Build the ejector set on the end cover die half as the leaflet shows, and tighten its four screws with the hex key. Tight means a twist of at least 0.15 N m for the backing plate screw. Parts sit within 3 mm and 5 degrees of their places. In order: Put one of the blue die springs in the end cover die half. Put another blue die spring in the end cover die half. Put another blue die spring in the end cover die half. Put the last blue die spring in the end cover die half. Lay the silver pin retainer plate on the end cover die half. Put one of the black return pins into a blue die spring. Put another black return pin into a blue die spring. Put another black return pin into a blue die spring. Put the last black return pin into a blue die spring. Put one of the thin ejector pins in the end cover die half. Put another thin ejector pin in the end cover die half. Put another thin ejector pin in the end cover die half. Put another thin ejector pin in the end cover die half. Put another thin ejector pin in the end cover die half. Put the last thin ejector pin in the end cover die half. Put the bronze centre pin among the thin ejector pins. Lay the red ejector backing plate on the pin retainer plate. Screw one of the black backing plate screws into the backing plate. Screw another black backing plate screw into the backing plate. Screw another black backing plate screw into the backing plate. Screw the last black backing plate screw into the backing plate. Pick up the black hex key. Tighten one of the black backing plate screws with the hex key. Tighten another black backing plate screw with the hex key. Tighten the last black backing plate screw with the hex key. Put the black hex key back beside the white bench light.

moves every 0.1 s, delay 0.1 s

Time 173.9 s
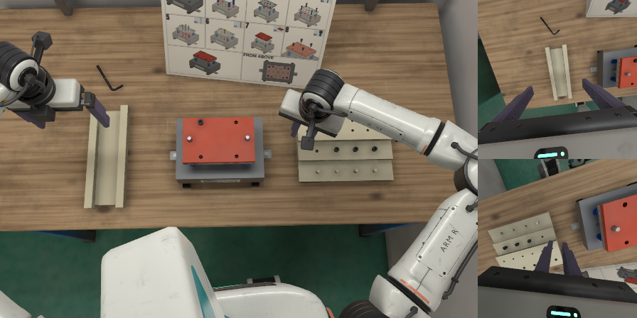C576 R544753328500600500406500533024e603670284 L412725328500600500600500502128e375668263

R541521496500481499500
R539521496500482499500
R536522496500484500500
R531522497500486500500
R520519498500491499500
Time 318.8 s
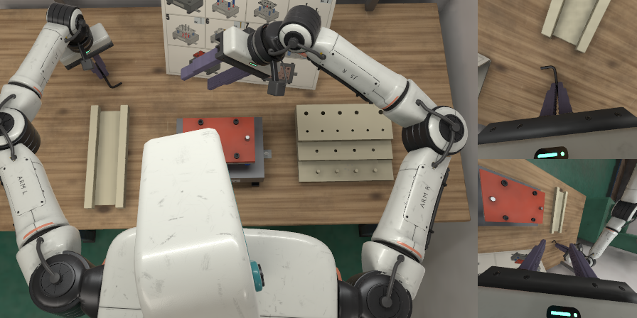C576 R479711347429571499429429499060e587683308 L407779383500600500415500447006e395694311

L500501500
hold
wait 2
L501502500
L501504500
L500505499
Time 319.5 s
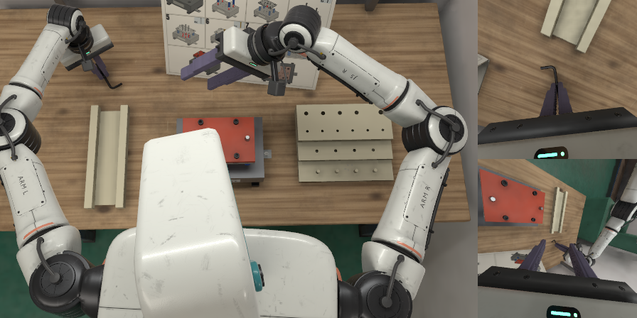C576 R479711347429571499429429499060e587683308 L407780383500600500415500447006e396695311

L500504499500500500518
hold
hold
hold
hold
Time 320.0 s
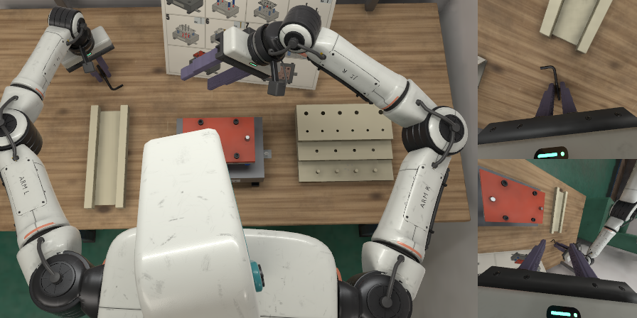C576 R479711347429571499429429499060e587683308 L407781383500600500416500446024e395695311

hold
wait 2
L501491500
L501480500
L499467500
L499460499500500500500
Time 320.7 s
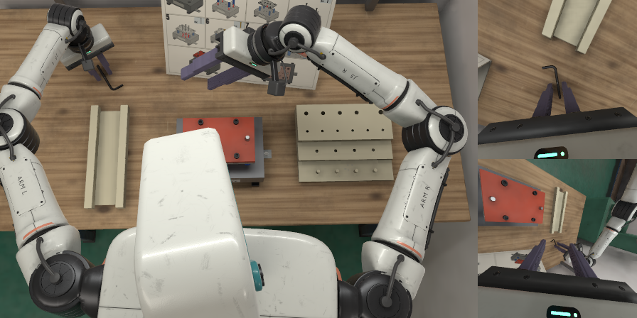C576 R479711347429571499429429499060e587683308 L407773383500600500415500447024e393691310

L500464500
L500474500
L500487500
L500496500
hold
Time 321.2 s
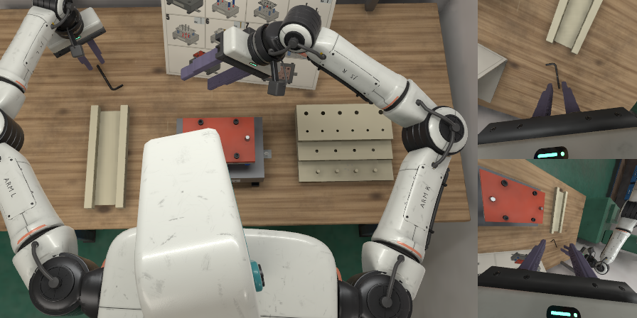C576 R479711347429571499429429499060e587683308 L407761382500600500415500447024e391686309

hold
hold
hold
hold
hold
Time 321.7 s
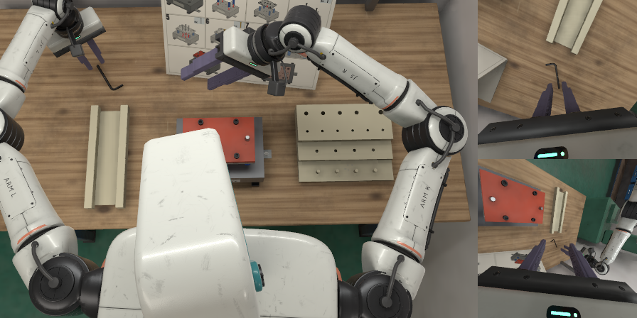C576 R479711347429571499429429499060e587683308 L407761383500600500415500447024e391686309

hold
hold
hold
hold
hold
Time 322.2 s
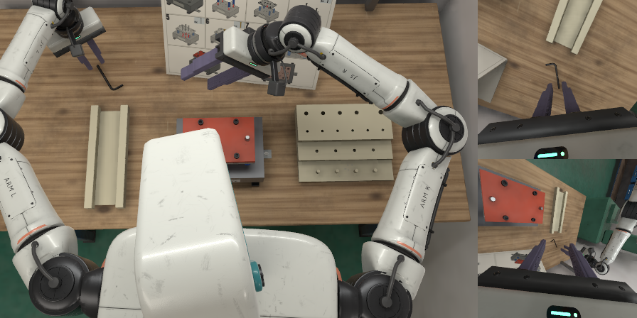C576 R479711347429571499429429499060e587683308 L407761383500600500415500447024e391686309

done
